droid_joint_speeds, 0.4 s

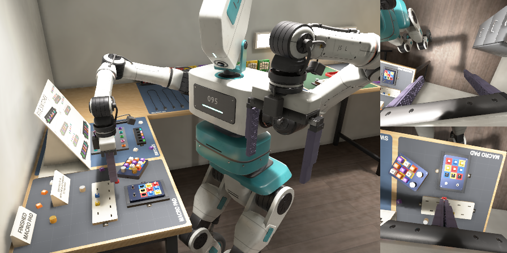R joints 109 30 -109 93 -72 79 -97, 483 -131 874, -1 3 -100, 41 91 3, 3. L joints 3 135 16 95 137 -101 14, 343 398 1126, 0 0 -100, 0 100 0, 128. Torso joints 267. Base. Camera 857 723 1492, -58 -69 -43, -76 65 -1

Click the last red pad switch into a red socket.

[-0.05, -0.24, 0.04, 0.31, -0.03, -0.23, 0.53, 1.00, 0.00, 0.00, 0.00, 0.00, 0.00, 0.00, 0.00, 0.00, 0.000, 0.000, 0.000, 0.000]
